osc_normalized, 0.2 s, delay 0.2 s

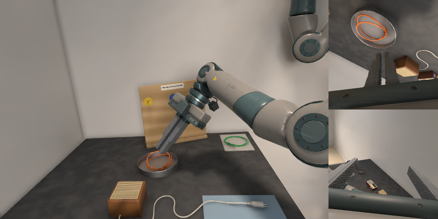R 447 101 629, 8 98 -17, 99 -6 11, 128. L 645 365 92, 38 53 -76, -92 13 -37, 8. Camera 187 762 392, 71 -65 -28, -69 -71 -10

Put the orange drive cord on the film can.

[0.000, -0.002, 0.000, 0.000, 0.000, 0.000, -1.00, -0.034, -0.047, 0.092, 0.010, 0.007, 0.001, 0.16]
